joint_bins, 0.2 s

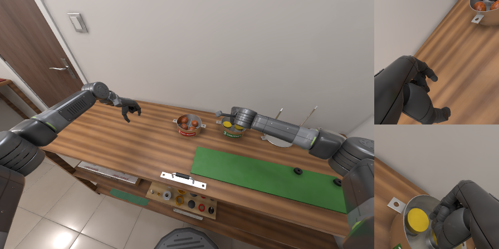R joints 76 53 -83 98 24 -66 80, 618 -319 71, 29 -11 -95, 89 -33 31, 0, tips 21 44 81, 17 48 125, 6 44 74, -10 40 66, -22 39 60. L joints 85 34 -77 55 95 -58 -25, 671 227 98, 0 0 -100, -76 65 0, 35, tips 15 -12 124, 15 -81 125, 6 -43 74, -10 -40 66, -21 -39 60. Torso joints 264. Base. Head -6 39. Camera 112 -9 539, 73 -8 -68, -10 -99 1

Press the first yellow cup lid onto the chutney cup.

130 142 124 132 133 137 124 0 128 128 128 128 128 128 128 128 128 128 128 128 128 128 128 127 127 128 127 128 128 127 94 128 128 128 128 128 128 128 128 128 128 128 128 128 128 128 129 128 128 128 128 128
